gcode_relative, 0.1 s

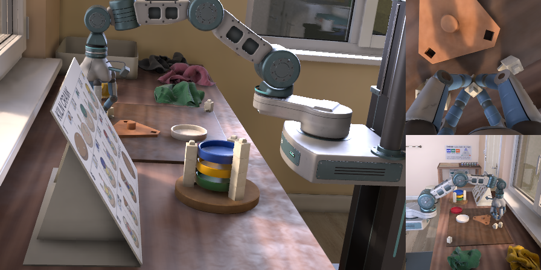R 712 -81 52, 0 0 -100, 98 18 0, 19, tips 0 -18 158, 18 0 158, 0 20 158, -20 0 157. Camera 650 1476 509, -15 -94 -31, -99 13 9

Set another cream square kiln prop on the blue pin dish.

G91 G1 X-5.9 Y6.1 Z14.3 A0.1 B0.2 C-0.3 S3.8
M100 (thumb) 0.0 -0.4 -0.9
